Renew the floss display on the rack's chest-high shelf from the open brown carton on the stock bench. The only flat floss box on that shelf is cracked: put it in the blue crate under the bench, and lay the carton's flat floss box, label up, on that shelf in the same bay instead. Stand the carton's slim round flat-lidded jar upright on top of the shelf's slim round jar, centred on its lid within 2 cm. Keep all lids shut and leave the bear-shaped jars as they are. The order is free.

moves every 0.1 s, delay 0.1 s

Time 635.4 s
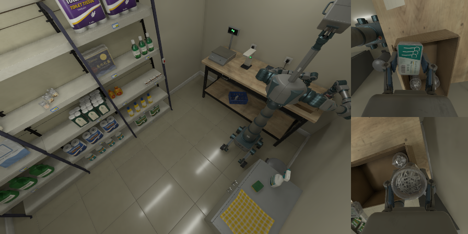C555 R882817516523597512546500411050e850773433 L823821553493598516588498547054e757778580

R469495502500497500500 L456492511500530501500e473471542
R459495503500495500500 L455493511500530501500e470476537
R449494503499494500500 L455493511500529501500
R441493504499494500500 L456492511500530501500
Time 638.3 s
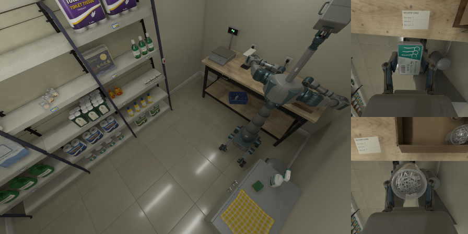C555 R806811531518597518571500429050e846774461 L759814573512598513571501430054e694761620

B481535536
B478539540
B476543544
B474547548
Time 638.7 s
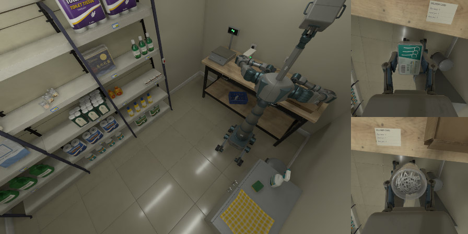C555 R783811546516597520578500438050e832774480 L731814583511598514579500439054e663761621

B471551552
B469554555
B468556558
B466559561
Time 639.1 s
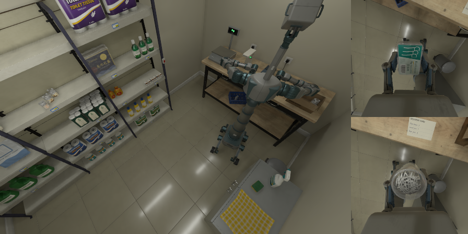C555 R748811561513597522587500451050e809774503 L691814589508598516588500452054e620761617

B465561563
B464563564
B463564565
B463564566
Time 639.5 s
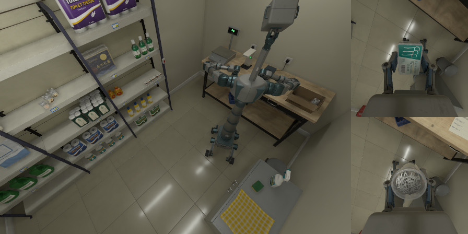C555 R705811572508597524595500469050e776774525 L643814589505598517595500469054e569761603

B463563566
B464563565
B464562564
B465561562
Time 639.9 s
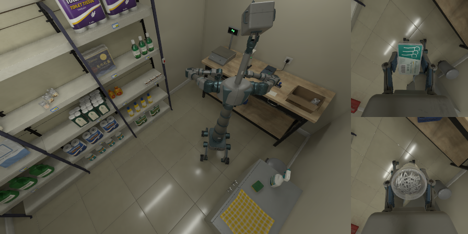C555 R657811574504597525599499488050e737774543 L593814579502598518599500489054e519761578

B466559561
B467558559
B469555556
B471552553
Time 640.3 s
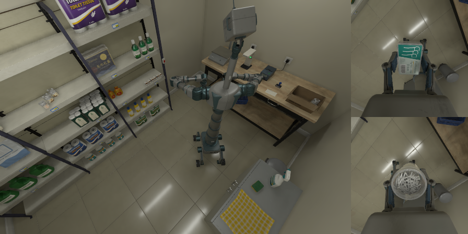C555 R614811568499597526600499506050e698774551 L551814561499598518600500507054e478761546

B473548550
B475544546
B477541542
B480537537
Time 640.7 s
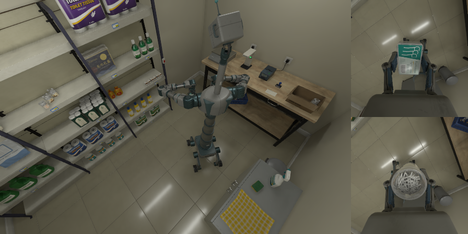C555 R581811557495597525598499521050e666774553 L519814541496598517598500522054e449761515

B483532532
B485527527
B488521522
B492516517
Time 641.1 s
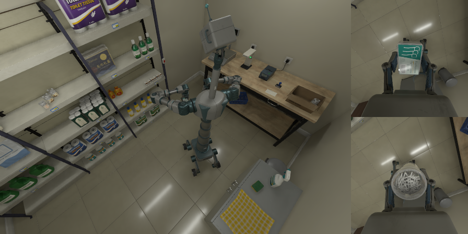C555 R561811548493597525595499530050e644774551 L501814526495598517595500531054e432761492

B495511511
B497506505
hold
hold
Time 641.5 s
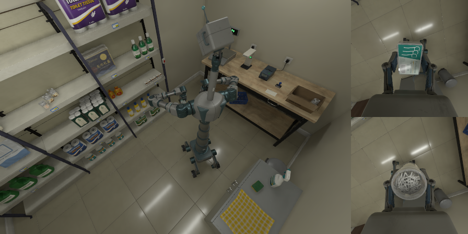C555 R555811545492597524595500532050e637774550 L496814521494598517594500533054e427761483

hold
hold
hold
hold
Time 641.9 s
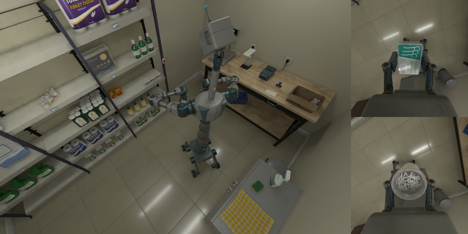C555 R556811545492597524595500532050e636774550 L497814522494598517594500533054e427761483

hold
hold
hold
hold
B500501500
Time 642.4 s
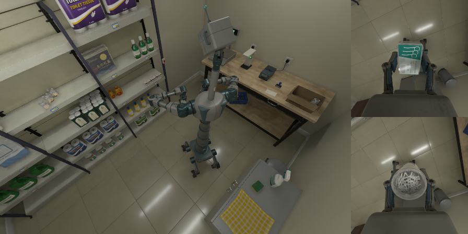C555 R556811545492597524595500532050e636774551 L497814521494598517594500533054e426761482

B501504501
B502507501
B503511502
B504515503
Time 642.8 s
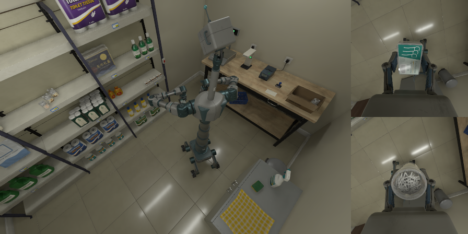C555 R554811545491597524595500533050e634774551 L495814521494598517594500534054e425761482

B506519504
B507523504
B507526505
B508529505
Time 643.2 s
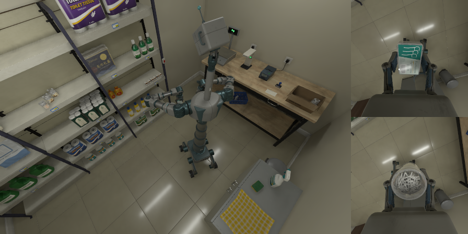C555 R544811545491597524594500534050e624774551 L485814520493598517594500535054e416761479

B509532506
B510535507
B511539508
B512542508
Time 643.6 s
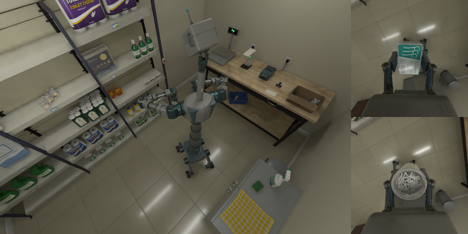C555 R527811543491597524593500536050e608774551 L469814518493598517593500536054e401761476

B512546508
B513548509
B514551510
B515554510
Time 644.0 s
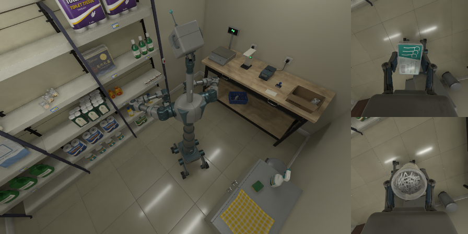C555 R504811541490597524592500538050e585774551 L446814514493598516592500539054e380761470

B515556511
B516559511
B516560511
B517562512
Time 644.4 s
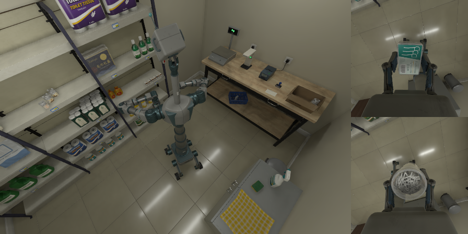C555 R475811538490597523591500541050e557774550 L418814508492598516591500542054e355761463

B518565513
B518567513
B518568513
B519569513
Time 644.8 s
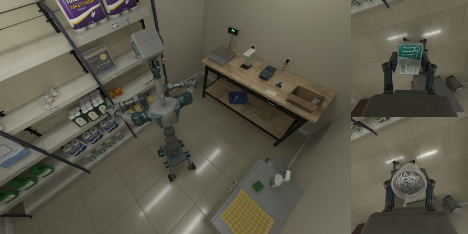C555 R442811532489597523590500545050e524774548 L387814501492598516589500545054e326761454

B519571513
B519572513
B520572514
B520573514
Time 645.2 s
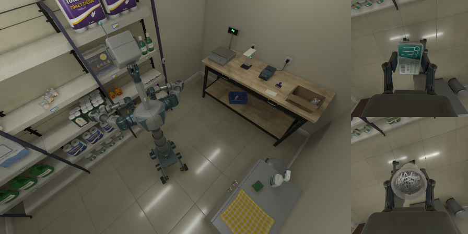C555 R407811525488597523588500548050e489774544 L353814491491598515587500549054e294761442

B520573514
B520574514
B520574514
B519574514
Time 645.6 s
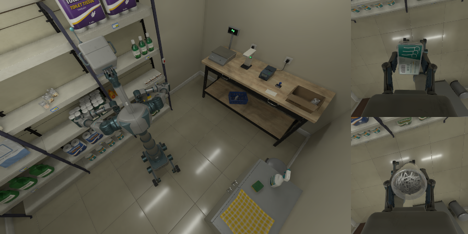C555 R371811516487597522586500552050e452774539 L318814480491598515585500553054e262761429

B519573514
B520572514
B520572514
B519571514
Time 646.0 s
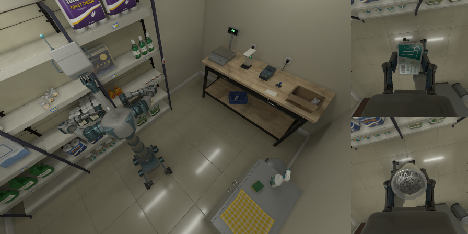C555 R336811506486597522583500555050e416774532 L284814468490598515583500556054e230761414

B519571513
B519570513
B518568513
B518566513
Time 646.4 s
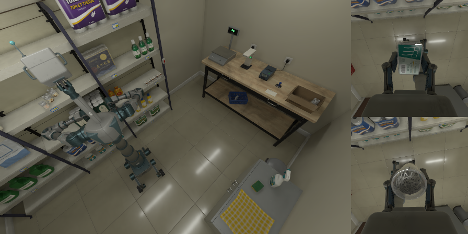C555 R302811494485597521581500559050e381774524 L252814454489598514580500559054e200761398

B518565512
B517563512
B516560511
B516558511
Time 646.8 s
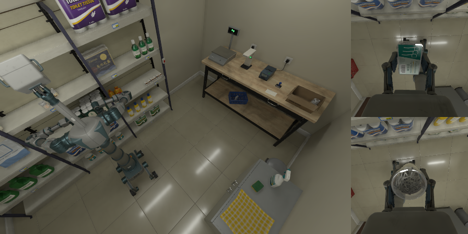C555 R271811483485597520579500562050e349774515 L223814441489598514578500562054e173761383

B515556511
B515553510
B514551510
B513548509
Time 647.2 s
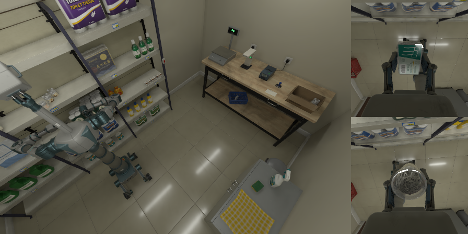C555 R246811472484597520577500564050e322774507 L199814428489598514576500565054e150761369

B512545509
B512541508
B511538507
B510536506
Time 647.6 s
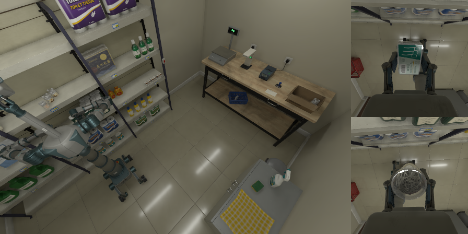C555 R225811462483597520575499566050e300774499 L180814418488598513574500567054e132761357

B508532506
B508529506
B507525505
B506522504
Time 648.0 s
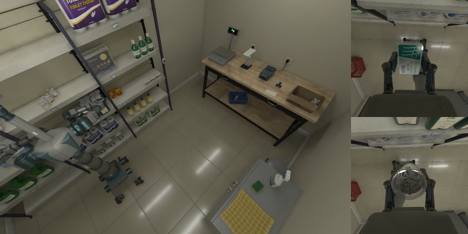C555 R211811456483597519574500567050e285774493 L167814410488598513573500568054e119761348

B505518504
B504514503
B503511502
B502507501
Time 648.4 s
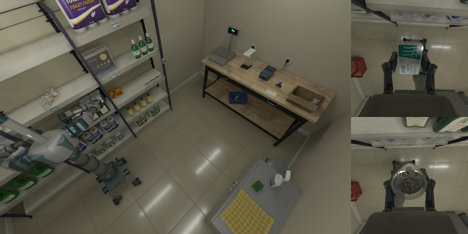C555 R203811452483597519573499568050e276774490 L159814406488598513573500569054e112761343

hold
hold
hold
hold
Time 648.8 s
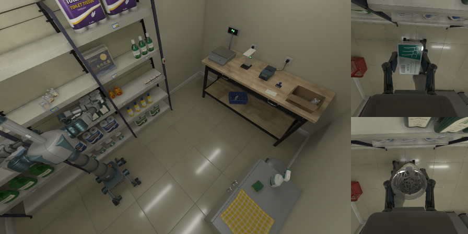C555 R203811451483597519573500568050e274774489 L158814405488598513572500569054e110761342

hold
hold
R495476498500501500500e488476506 L497477503
R490454498500502500500e479451511 L495455507
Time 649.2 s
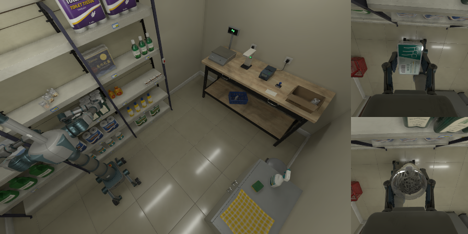C555 R203810451483597519573500568050e274774489 L159813406488598513572500569054e111761341

R488445498500503500500e479440510 L494446509500501500500
R489446498500503500500e483440505 L494447509
R489446498500503500500 L494446509
R489446498500503500500e489445497 L494447509500501500500
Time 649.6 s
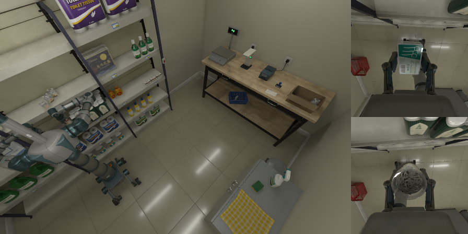C555 R197787451483597520576500565050e265751493 L155790410488598513573500568054e110749344

R489446499500503500500e492442494 L494448509e503466506
R488445499500503500500e492450491 L494448509e504461504
R488446498500503500500e493454488 L494448509500501500500e506459504
R489447498501503500500e494457486 L493450511e507462504
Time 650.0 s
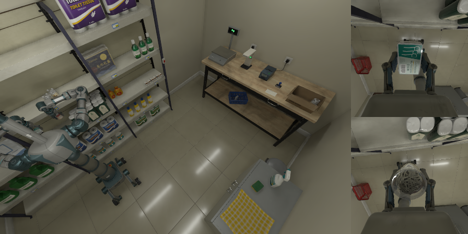C555 R192764451484597520579500561050e261728490 L152768415488598513574500568054e111735347

R489447499501503500500e496458484 L489456514e509465504
R487449500500503500500e497458481 L485464518e509471506
R483454503500503501500e495464481 L480472524e508482511
R478462507e489478484 L476479528
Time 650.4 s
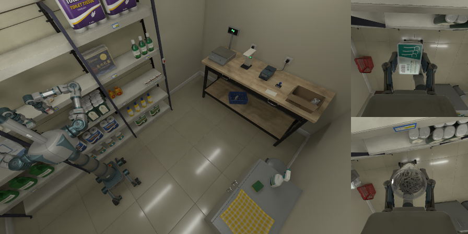C555 R186742452486597521582500558050e259708483 L147751422489599513574500567054e114719348

R471473514500501500500e482488486 L471487533500500501500
R465482520e481488485 L467494536
R460490524501501501500e478492485 L467499536
R458495526e473501487 L469502534
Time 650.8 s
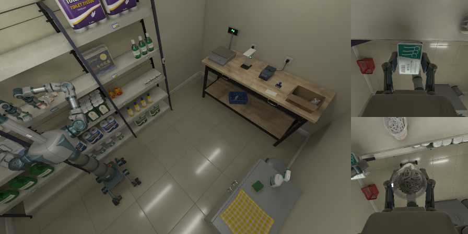C555 R172732459487597520583499556050e252700476 L134746437489599512574500567054e118717357

R463499525e472507490 L473506529
R468501524e475508491 L477510525
R473503523 L481513521
R479504520 L484515517
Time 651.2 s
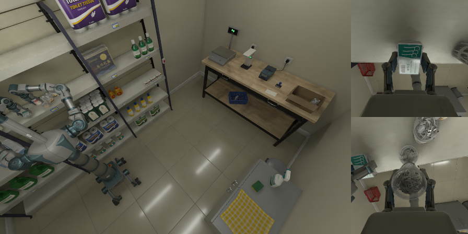C555 R157731471486597521583500556050e241701472 L123749450489599512574500567054e122718366

R489503512 L490510510
R497501504
hold
hold
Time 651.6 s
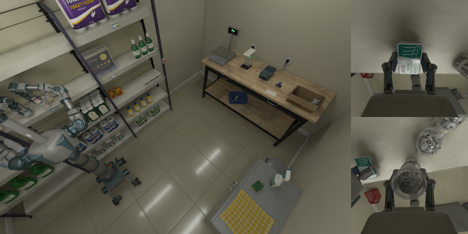C555 R152733476486597522583500556050e237703470 L119753454489599513574500567054e123720370

hold
hold
L501500500
hold
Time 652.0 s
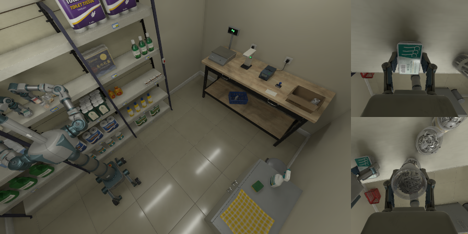C555 R152733475486597522583500556050e237703470 L119753454488599513574500567054e123721370

L502499499
hold
hold
hold
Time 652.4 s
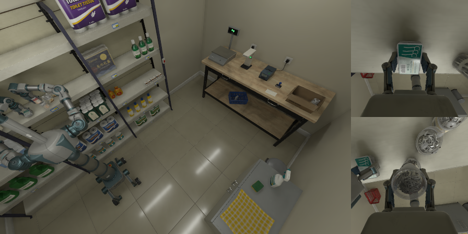C555 R152733475486597522583500556050e236703470 L119753454488599513574500567054e123721370

L501500499
L502502499
L502504499
L502504499
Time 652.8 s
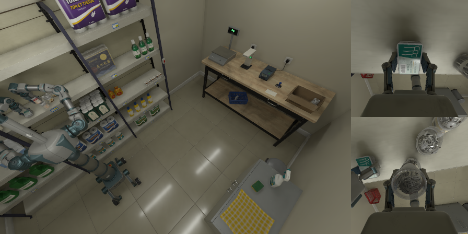C555 R152733475486597522583500556050e237703470 L119754454488599513574500567054e122721370

L501504499
L501504499
L502504499
L502504500
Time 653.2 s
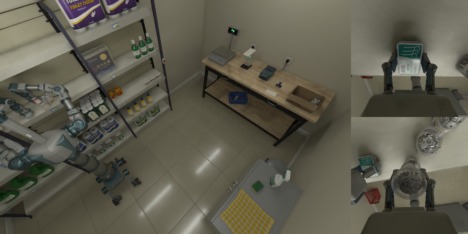C555 R152733475486597522583500556050e237703470 L119757454488599513574500567054e122723369

L502498499
hold
hold
hold
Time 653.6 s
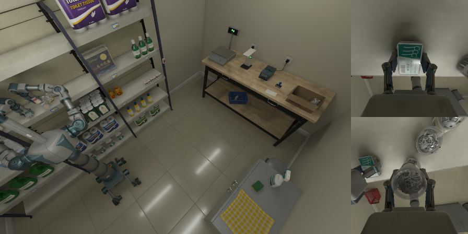C555 R152733475486597522583500556050e236703470 L119757454488599513574500567054e122723369

hold
hold
L502498500500500500516
hold
hold
